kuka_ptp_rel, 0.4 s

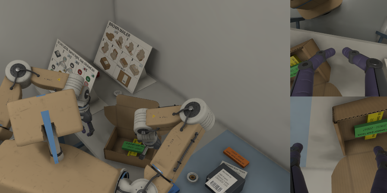R joints 128 25 -117 134 -68 -9 119, 393 -205 926, 44 -1 -90, 21 97 9, 126, tips 0 -77 145, 0 76 146. L joints 123 9 -113 99 -68 27 70, 384 117 931, 0 0 -100, 33 94 0, 12, tips 0 15 146, 0 -14 147. Torso joints 430. Base. Camera -470 -447 1983, 72 24 -65, 31 -95 0

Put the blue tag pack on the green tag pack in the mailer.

R: PTP_REL {A1 2.70, A2 15.94, A3 -3.82, A4 1.62, A5 -0.32, A6 14.43, A7 -3.29}
L: PTP_REL {A1 -0.03, A2 -0.01, A3 -0.04, A4 -0.07, A5 0.01, A6 0.01, A7 -0.07}
L: GRIP(12.7)
